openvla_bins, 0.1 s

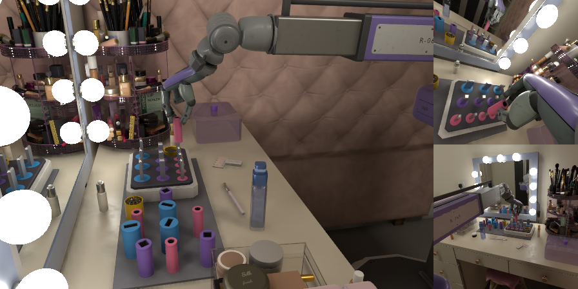R -93 -63 838, 0 92 40, -91 -17 39, 13, tips 15 35 122, 24 63 123, 6 61 123, -8 28 65, -17 31 57. Camera 447, 0 -92 -40

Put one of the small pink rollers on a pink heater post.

128 130 129 130 127 129 0 128 128 128 128 128 128 128 128 128 128 128 128 128 128 128
